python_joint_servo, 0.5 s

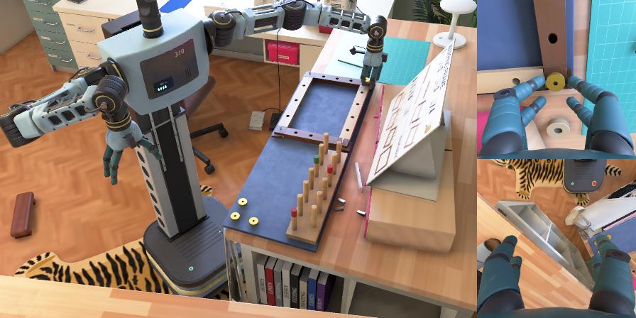R joints 116 69 -88 111 109 -111 -45, 401 -300 1218, 0 0 -100, 0 100 0, 112, tips 19 -66 131, 19 66 131, -19 66 131, -19 -66 131. L joints 69 81 -82 45 -83 79 77, 362 703 971, 0 -1 -100, -41 91 -1, 33, tips 19 24 131, 19 -25 131, -19 -25 131, -19 24 131. Torso joints 769. Base. Camera 1314 -574 2049, -61 40 -69, 62 78 -9
right.servo_j([2.020, 1.203, -1.535, 1.931, 1.898, -1.934, -0.779])
right.gripper.move(0.112)
right.move_thumb(0.019, -0.066, 0.131)
right.move_index(0.019, 0.066, 0.131)
right.move_middle(-0.019, 0.066, 0.131)
right.move_ring(-0.019, -0.066, 0.131)
left.servo_j([1.211, 1.415, -1.428, 0.788, -1.452, 1.381, 1.345])
left.gripper.move(0.033)
left.move_thumb(0.019, 0.024, 0.131)
left.move_index(0.019, -0.025, 0.131)
left.move_middle(-0.019, -0.025, 0.131)
left.move_ring(-0.019, 0.024, 0.131)
torso.move(0.769)
base.move(0.000, 0.000, 0.000)

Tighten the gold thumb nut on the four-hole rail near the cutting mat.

left.servo_j([1.162, 1.476, -1.406, 0.830, -1.428, 1.363, 2.690])
left.gripper.move(0.024)
left.move_thumb(0.019, 0.020, 0.131)
left.move_index(0.019, -0.020, 0.131)
left.move_middle(-0.019, -0.020, 0.131)
left.move_ring(-0.019, 0.019, 0.131)
